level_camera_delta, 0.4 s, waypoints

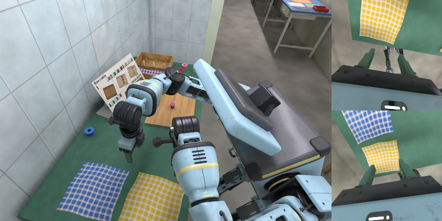R -105 633 433, 1 100 -1, 27 1 96, 66. L 69 634 381, -1 100 0, 26 0 97, 66. Base. Camera 912, 2 68 73, 100 -3 0

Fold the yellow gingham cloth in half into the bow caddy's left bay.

R500500501500500500500 L500500501500500500500 B496518508
